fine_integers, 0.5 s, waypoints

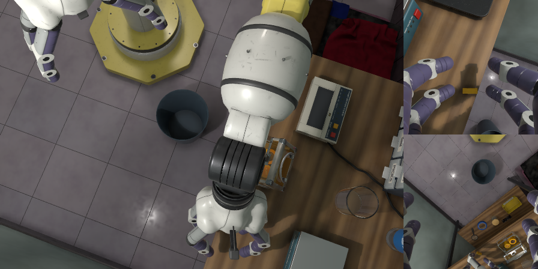R 549 -158 333, 0 0 -100, -5 100 0, 202, tips 29 -117 235, 29 116 235, -29 116 235, -29 -116 235. L 1037 -100 57, 43 -21 -88, -44 -90 0, 61, tips 29 43 234, 29 -44 234, -29 -44 234, -29 43 235. Camera 918 -110 959, -16 7 -98, 43 90 0
54875,-15810,33267,-733,31403,6,20170,2948,-11659,23465,2948,11636,23472,-2948,11636,23472,-2948,-11635,23473,103651,-9961,5710,28668,-6585,7346,6132,2948,4298,23445,2948,-4394,23450,-2948,-4394,23450,-2948,4306,23480

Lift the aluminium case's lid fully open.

54899,-15809,33260,-733,31407,6,20170,2948,-11659,23465,2948,11635,23473,-2948,11635,23473,-2948,-11635,23473,103473,-9916,3717,28587,-6769,7359,2806,2948,2669,23446,2948,-2849,23457,-2948,-2405,23452,-2948,2554,23489
